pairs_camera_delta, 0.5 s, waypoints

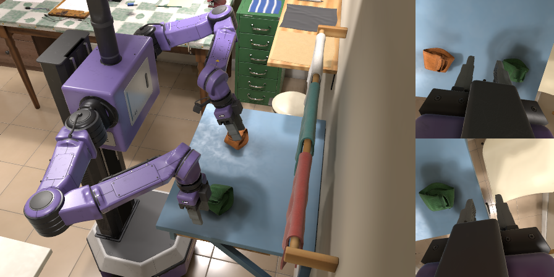R -21 212 1125, 19 74 64, -34 66 -67, 40. L 99 -22 1299, 40 73 55, -27 67 -69, 39. Base. Camera 1865, -3 -72 -70

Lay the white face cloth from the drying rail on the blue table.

R: position x=-4 y=-91 z=-89 grip=-1 | L: position x=+2 y=-104 z=-87 rotation rx=+0.1 ry=+0.8 rz=-1.8 | base forward=+0 left=+0 turn_left=+0.0
